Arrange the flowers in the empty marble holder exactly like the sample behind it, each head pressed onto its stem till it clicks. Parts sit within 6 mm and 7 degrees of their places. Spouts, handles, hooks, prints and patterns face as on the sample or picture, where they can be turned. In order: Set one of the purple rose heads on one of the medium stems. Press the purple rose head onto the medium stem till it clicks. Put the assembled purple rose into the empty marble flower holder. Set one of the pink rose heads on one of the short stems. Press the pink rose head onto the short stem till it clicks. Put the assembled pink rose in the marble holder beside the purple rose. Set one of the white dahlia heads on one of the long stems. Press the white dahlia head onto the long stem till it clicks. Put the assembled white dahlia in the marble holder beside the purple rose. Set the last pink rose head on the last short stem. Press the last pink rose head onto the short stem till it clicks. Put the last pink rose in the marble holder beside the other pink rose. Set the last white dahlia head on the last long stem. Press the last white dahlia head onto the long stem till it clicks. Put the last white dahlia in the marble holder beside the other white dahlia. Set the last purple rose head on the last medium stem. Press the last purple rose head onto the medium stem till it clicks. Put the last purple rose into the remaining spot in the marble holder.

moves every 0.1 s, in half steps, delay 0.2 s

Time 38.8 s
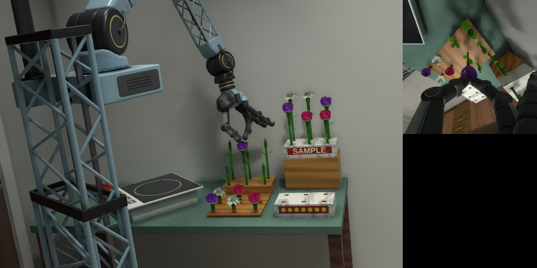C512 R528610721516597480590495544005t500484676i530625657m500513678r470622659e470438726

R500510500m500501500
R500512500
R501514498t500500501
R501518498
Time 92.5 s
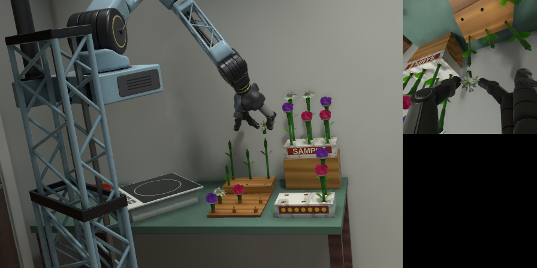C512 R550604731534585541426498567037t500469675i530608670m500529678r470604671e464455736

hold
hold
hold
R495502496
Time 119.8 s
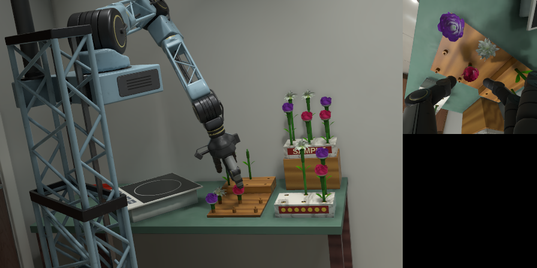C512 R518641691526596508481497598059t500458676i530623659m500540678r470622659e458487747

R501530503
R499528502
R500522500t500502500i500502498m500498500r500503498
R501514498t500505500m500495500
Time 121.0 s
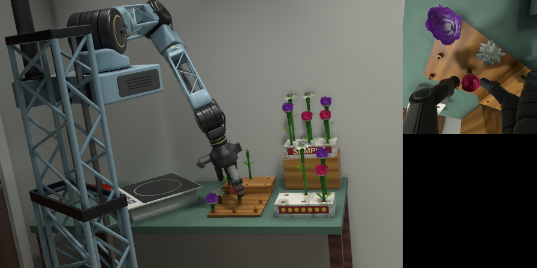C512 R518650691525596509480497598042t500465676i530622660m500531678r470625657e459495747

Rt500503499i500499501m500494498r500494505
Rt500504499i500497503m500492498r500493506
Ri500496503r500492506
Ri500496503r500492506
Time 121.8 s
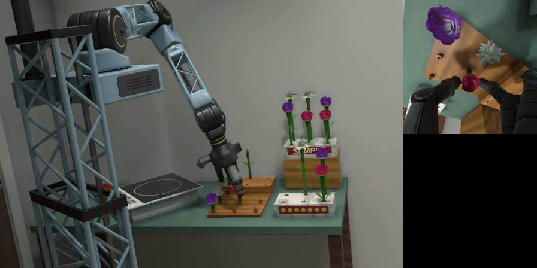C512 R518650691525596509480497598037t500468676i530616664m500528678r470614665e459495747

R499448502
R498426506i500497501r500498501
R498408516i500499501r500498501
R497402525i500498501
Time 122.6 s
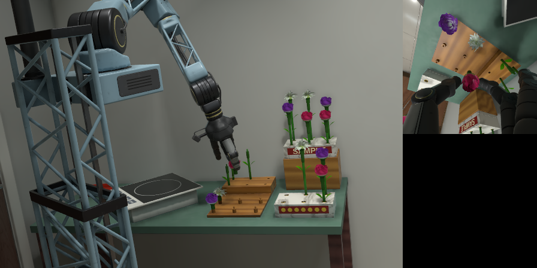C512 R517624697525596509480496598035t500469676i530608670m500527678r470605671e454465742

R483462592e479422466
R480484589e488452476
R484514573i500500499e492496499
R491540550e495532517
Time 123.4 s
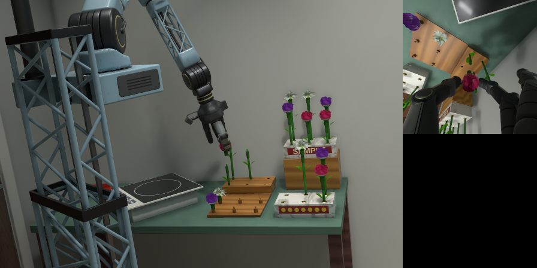C512 R511618725525596508481497598034t500469676i530607670m500527678r470605671e447447737

R500508500e498512506
Re499504502
R500500500
hold
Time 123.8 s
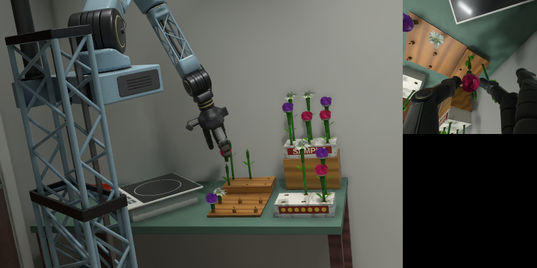C512 R511623726525596508481497598036t500468676i530606671m500528679r470605671e446453739

hold
R496506499
R492510499
R494512500
R500510500
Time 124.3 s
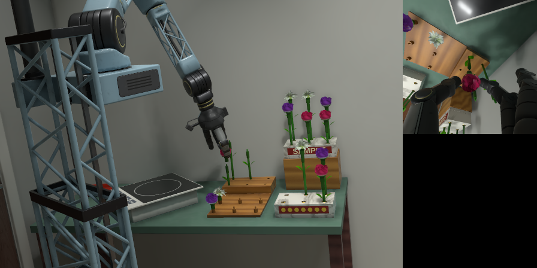C512 R511623726525596509481496598038t500468676i530606671m500529679r470605671e446453740

R504508500
R506508500
R504506500
R504506500
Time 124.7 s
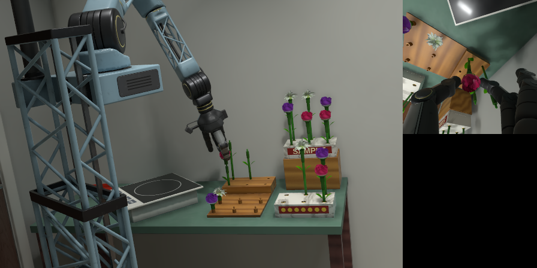C512 R510625726525596509480496598038t500468676i530606671m500529679r470605671e445456741

R502506501
R498506499
R496504499
hold
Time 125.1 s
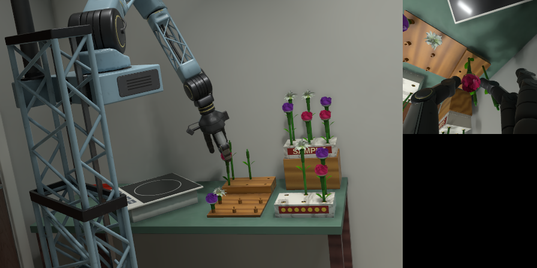C512 R511627726525596509480496598038t500468676i530606671m500529679r470605671e446457741

hold
hold
R500502500t500502500m500496499
Rt500499500m500499500
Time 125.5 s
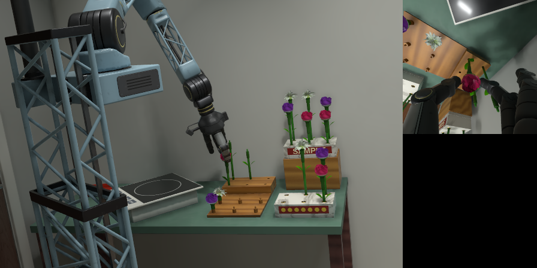C512 R511627726525596509480496598038t500468676i530606671m500529679r470605671e445458742

Rm500501500
Rt500499500
Rt500499500m500502500
Rt500498500i500502499m500503500r500502499
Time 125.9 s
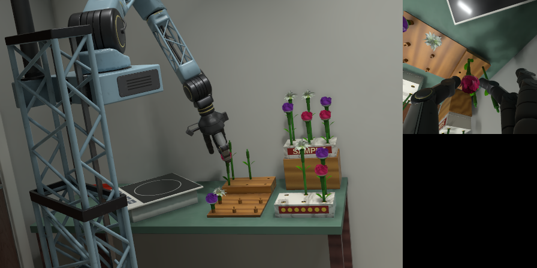C512 R511627726525596509480496598038t500467676i530606671m500529679r470605671e445458742

Rt500495500i500510493m500505500r500510493
Rt500497500i500514490r500514490
Ri500513490r500514489
Ri500510492r500510492
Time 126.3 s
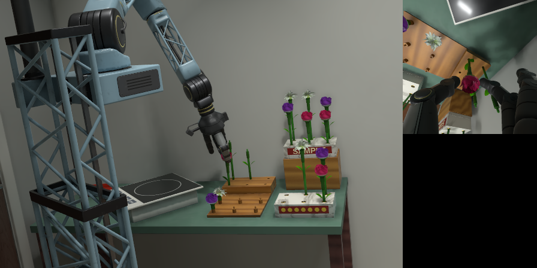C512 R511628726525596509480496598043t500465676i530608670m500532679r470608670e445458742

Ri500507495m500500499r500507495
hold
R500496500i500502498
R500486500
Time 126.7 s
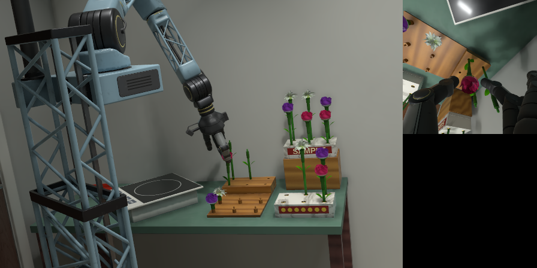C512 R511627726525596509480496598048t500464676i530622659m500535679r470623658e445458742

R500474500t500504500m500497500
R500464500t500508500m500493500
R500466500t500511500m500490500
R502474501t500512500m500488500r500500499
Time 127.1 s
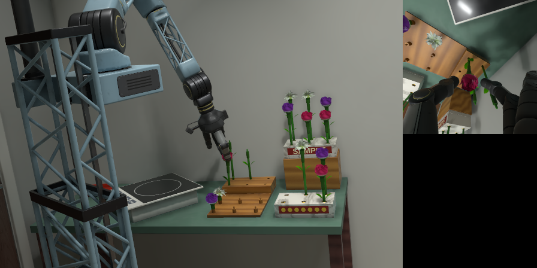C512 R511625726525596509480496598047t500464676i530621661m500534678r470624657e446455740

R500486500t500512500m500488500
R500494500t500512500m500488500r500501499
R501498498502500501500t500504499m500496499r500501500
Rt500510496i500501499m500487495r500497503
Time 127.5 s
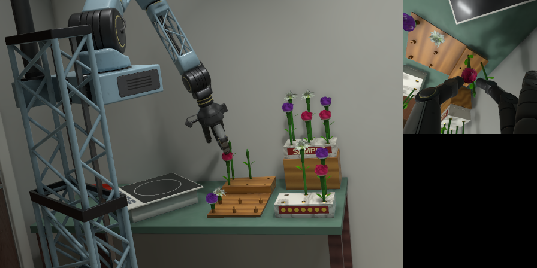C512 R511619726525596509480496598022t500476676i530620661m500522678r470623658e447449737

R501500498502500501500t500502500i500505496m500498500r500499501
Rt500503499i500504496m500496499
Rt500508497i500502498m500490496r500500499
Rt500500501i500504496m500501502r500504496
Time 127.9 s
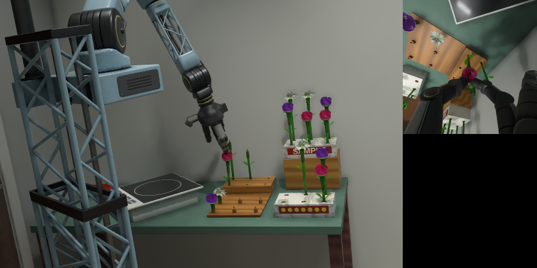C512 R511619726525596510480495598002t500485674i530619662m500511675r470621660e447449737

Rt500503499i500503497m500496499r500502498
R504500501t500497501i500506495m500504502r500506495
R511502504t500498501i500505496m500504501
R514504503
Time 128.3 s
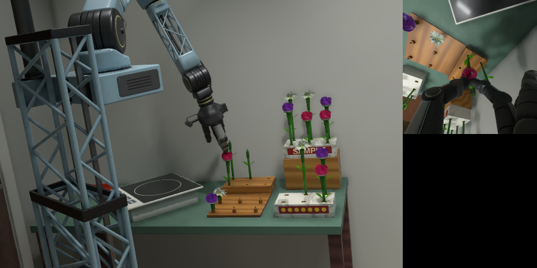C512 R511619726525596510480495598000t500487675i530619662m500510677r470619662e447449737

R508506501i500503497
R502506501m500501501
R498508499
R500510500
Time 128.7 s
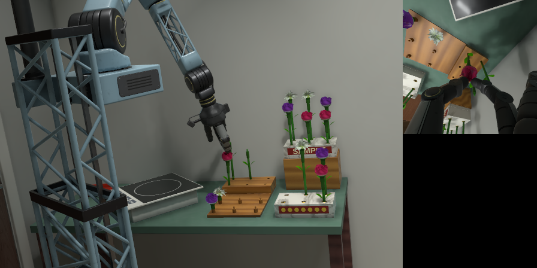C512 R513620726525596510480495598005t500485675i530623658m500513677r470624658e449449737

R500512500m500501501
R500514500
R500518500
R500522500t500503499i500498502m500497500r500499501
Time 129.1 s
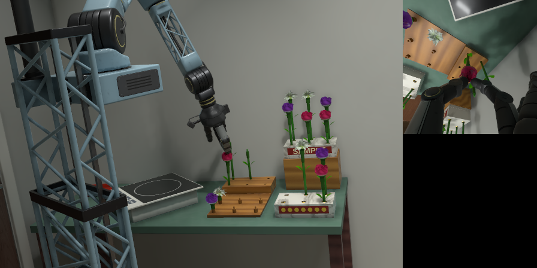C512 R513620727525596510480495598005t500484675i530625657m500512677r470624657e449450738

R500526500t500506498i500493506m500492498r500495504
R500528500t500510496m500487495r500492507
R502532501t500513495i500492506m500483493r500492507
R501532503t500514495i500492506m500481493r500492506
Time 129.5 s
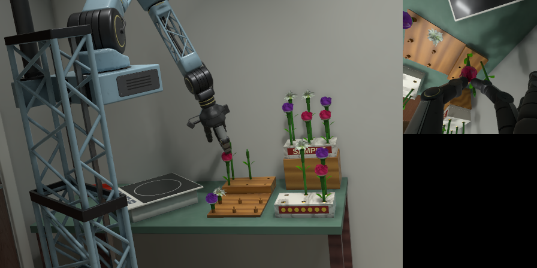C512 R513621726525596510481495598005t500484675i530623659m500512676r470623658e449450738

Ri500492506r500492506
Rt500510496i500492505m500483493r500493505
Ri500492505r500492505
Rt500510497i500492505m500484494
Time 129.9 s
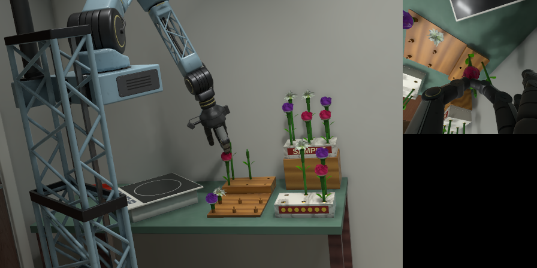C512 R513621726525596509481496598000t500489672i530613666m500507674r470613667e449451738

Ri500492505
Rt500511496i500492505m500483493r500495503
R500524504
R500520504t500510496i500496502r500495502
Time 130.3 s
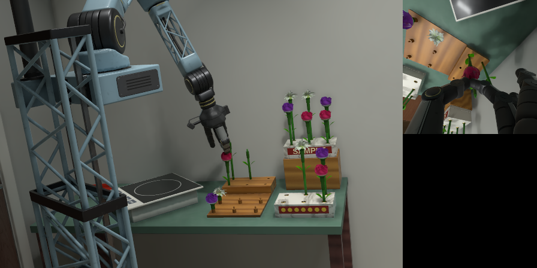C512 R513621726525596509481496598000t500490672i530604672m500507673r470605672e449451738

R500514504t500506498i500501499m500487495r500499500
R500508504t500491502i500512493m500505501r500510493
R501500503t500474503i500516490m500526504r500518488
R501494503t500475504i500516490m500533505r500519487
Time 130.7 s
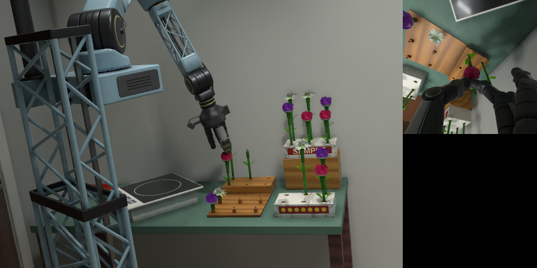C512 R513621726525596509480496598000t500490672i530598675m500507673r470600674e449451738

R499490502501494496500t500474502i500515489m500535504r500516488
R497492501502486490500i500513490m500524502r500509493
R494496498504480484500m500508500r500505496
R494498498505478483500m500499500
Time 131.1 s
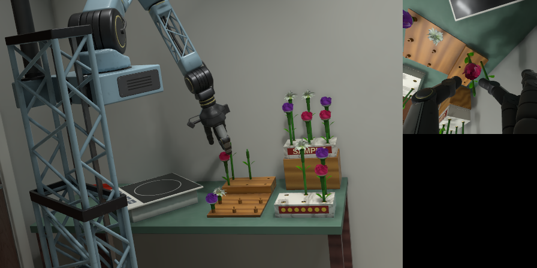C512 R513620727525596510479495598045t500467676i530616664m500535678r470620661e448450738

R496500499505478483500
R499502497504478484500e405574523
R499502497503482486500
hold
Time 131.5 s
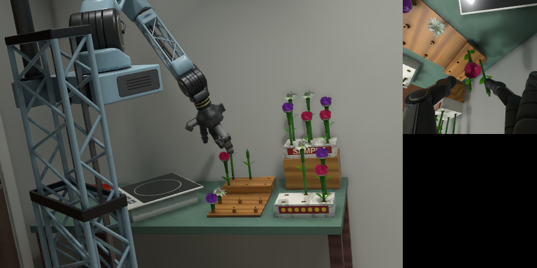C512 R512619727533593517464496593061t500458676i530624658m500542678r470625657e429461744

hold
hold
hold
R496502505
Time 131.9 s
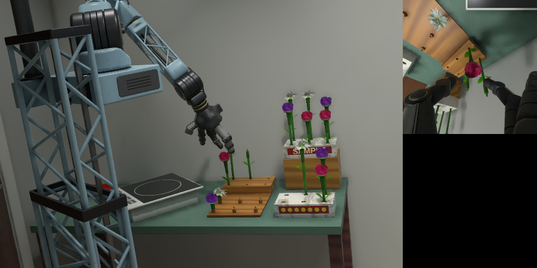C512 R512619727537590521456497590060t500457676i530624658m500541678r470625657e419469746

R495504507502498501500
R496510505
R495518502500500500500
R497524503
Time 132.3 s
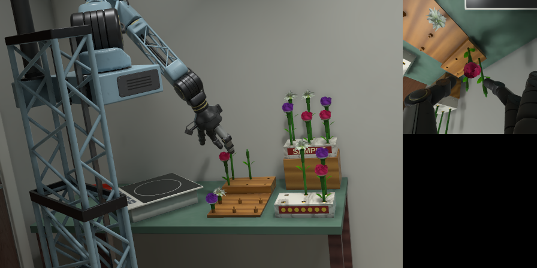C512 R511619727537590522456496590060t500457676i530624658m500541678r470625657e419469746

R497528501
R501526498
R501522498t500502500m500498500
R500514500t500505500m500495500
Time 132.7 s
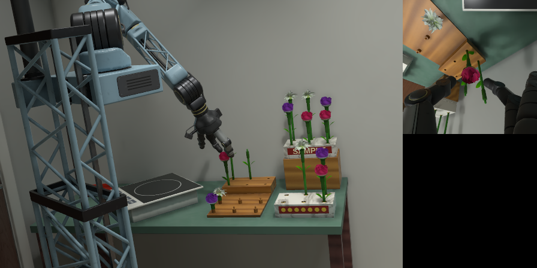C512 R511624728537590522456496590060t500457676i530624658m500541678r470625657e418474747

R500508500
Rt500505500m500495500
Rt500505500m500495500
R501500498t500505500m500495500
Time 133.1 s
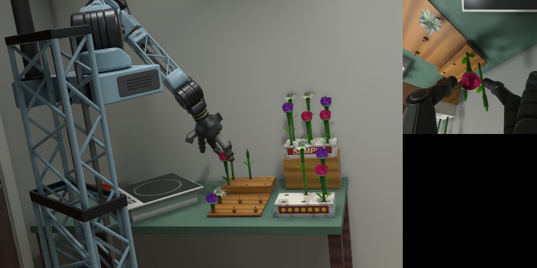C512 R511627728537590522456496590054t500460676i530624658m500538678r470625657e418478748

Rt500505500m500495500
Rt500505500m500495500
Rt500505500m500495500
Rt500501499m500497499
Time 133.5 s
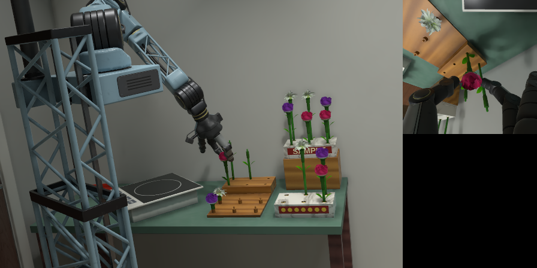C512 R511628728537590522456496590044t500465676i530624658m500532678r470625657e418478748

Rt500504499i500498502m500493498r500495504
Ri500494505m500492498r500493506
Rt500505499i500491507r500493506
Ri500491507r500492506
Rt500505499i500492506r500492506
R501500498502500501500i500492505r500492506
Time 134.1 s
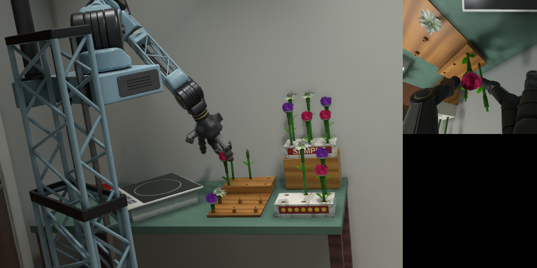C512 R511628728537590522456496590040t500467676i530619662m500530678r470619662e418478748

R500498489508500501500i500492505r500492505
R501494481514500501500i500494504r500492505
R502484484i500493504
R503472493504500500500r500494503
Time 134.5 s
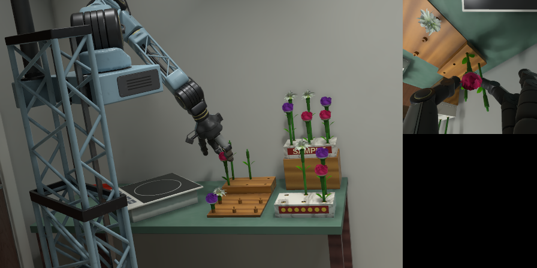C512 R511627727537590524456494590040t500467676i530609669m500530678r470610668e419479748

R503448499
R504426495i500497501r500496502e498424482
R511414477e513416477
R522416455500498500500e528428479
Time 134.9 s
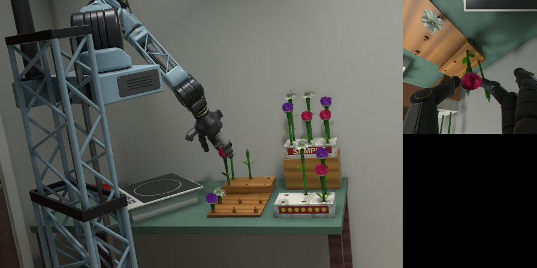C512 R511621725537588528456490589040t500467676i530602673m500530678r470602673e420475747

R535436432e547458488
R543460416e567490498
R549482407e586520506
R550494404500498500500e598538508
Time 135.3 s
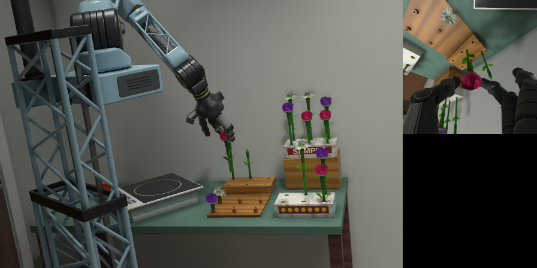C512 R515605717537588529455490589040t500467676i530600673m500530678r470601673e425461743

R553500403e608548504
R557502404e615548498
R562504408502500501500e621550492
R565504411e622546483
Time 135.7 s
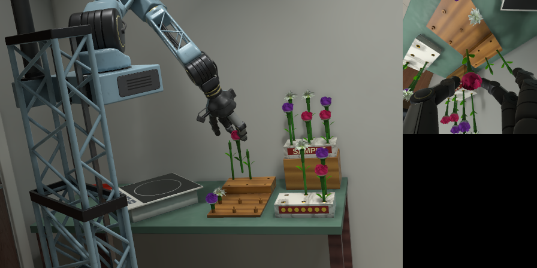C512 R525602697536588529454490588040t500467676i530600673m500530678r470601674e444467745

R569502415500498500500e619540476
R574502420e616536468
R578504421e611534462
R582504427500500500500e605532457
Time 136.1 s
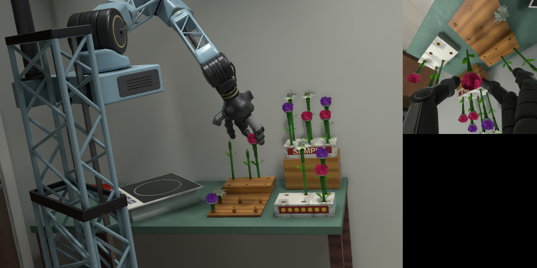C512 R539603678536588530453489588040t500467676i530600673m500530678r470601674e470476741

R581508429e601532451
R581512431e596536447
R574526437e583544453
R563536447e571544455
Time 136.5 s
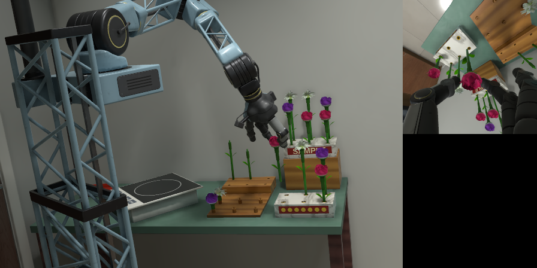C512 R556604663535589530453489587040t500467676i530600673m500530678r470601674e492483732

R539542466e549542468
R519540484501498498500e529540481
R506532496e510530495
R500518500e503516499
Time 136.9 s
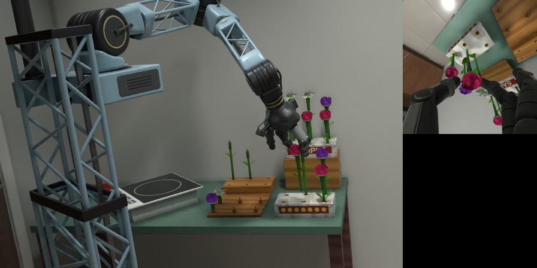C512 R569611651535589530453489587040t500467676i530600673m500530678r470601674e507491723

R500508500e500508500
hold
hold
hold
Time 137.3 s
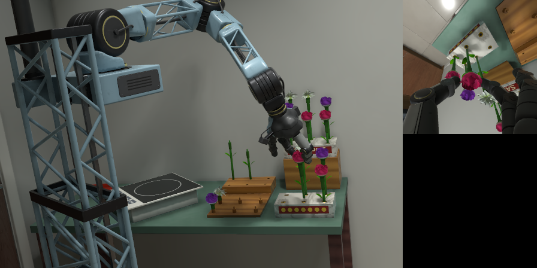C512 R569616651536588531452489587040t500467676i530600673m500530678r470601674e509496722

R500498500496500505500
R502500501495500507500
R502500501496500505500
R501504498
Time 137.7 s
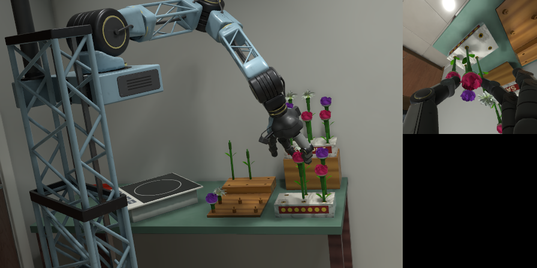C512 R570615651534589529452490587040t500467676i530600673m500530678r470601674e509496723

R500508500
R500512500
R500514500
R500516500
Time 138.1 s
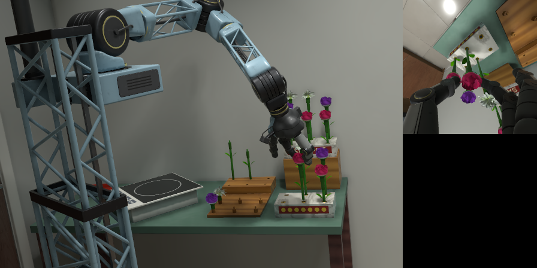C512 R570617651532590528452490587040t500467676i530600673m500530678r470601674e508495723

R498512499
R500508500
hold
hold
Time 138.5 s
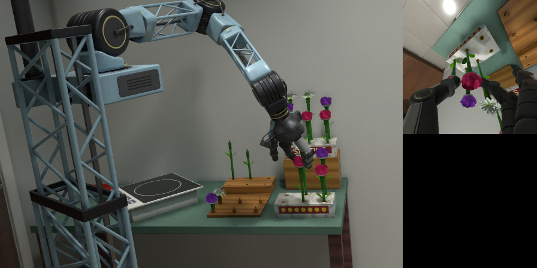C512 R570620651533590528452490587040t500467676i530600673m500530678r470601674e509498722

hold
R498508499
R498516499500498500500
R501522498
R501524498e503524499
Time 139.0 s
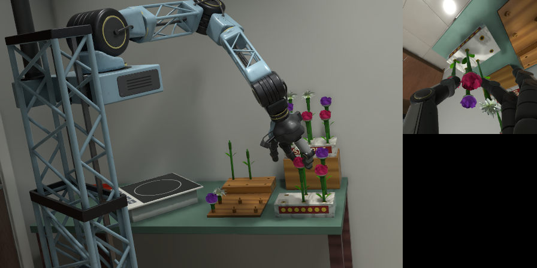C512 R570620651533590528452490587040t500467676i530600673m500530678r470601674e509498722

R500524500
R499520502
R500512500
R500506500
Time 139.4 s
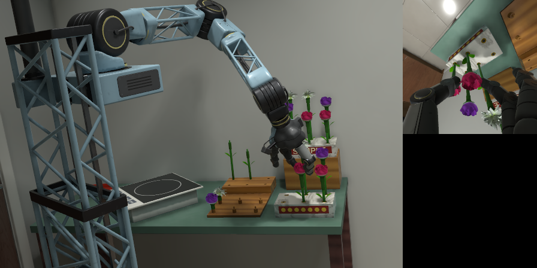C512 R570625651532590528451490587040t500467676i530600673m500530678r470601674e510503722

R500502500
hold
hold
Rt500502499m500496499
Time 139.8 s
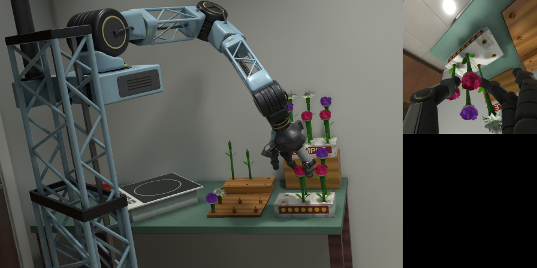C512 R570627651532590528451490587040t500467676i530600673m500530678r470601674e510504722

Rt500499500m500499500
Rm500501500
Rt500499500
Rt500499500m500501500
Rt500498500m500501500
Rt500495500i500502499m500505500r500502499
Ri500513493r500512493
Rt500497500i500518489r500516490
Ri500518488r500516489
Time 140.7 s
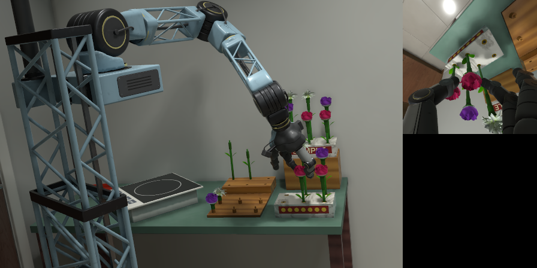C512 R570627651532590528451490587047t500463676i530601673m500534678r470601673e510504722

Ri500513490r500513490
Rr500509492
R500492500i500505496r500506495
R500480500r500504497
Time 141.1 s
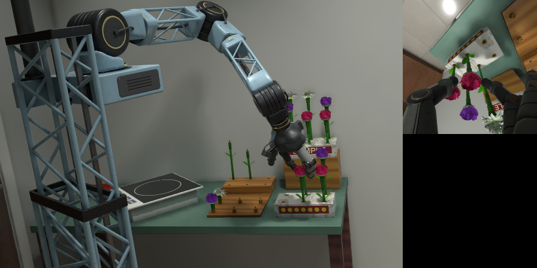C512 R570627651532590528451490587052t500462676i530621660m500537678r470619661e510504722

R498458499500504500500
R496434500500510500500e482446512
R484424507500520500500t500496500m500503500e465430523
R469430514501532498500m500504500e446422535
